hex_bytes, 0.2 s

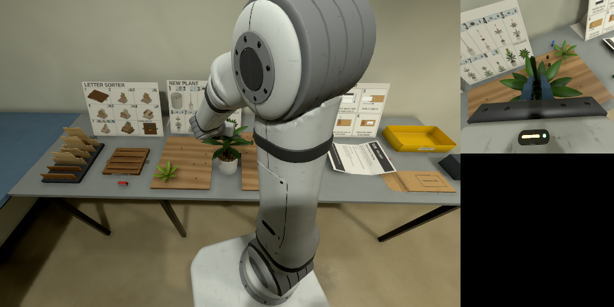R -12 479 558, 28 64 71, 93 0 -36, 14. Base. Camera 739, 0 75 66, 100 0 0

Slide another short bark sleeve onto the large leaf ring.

78B7FE868800800800FFF800800800
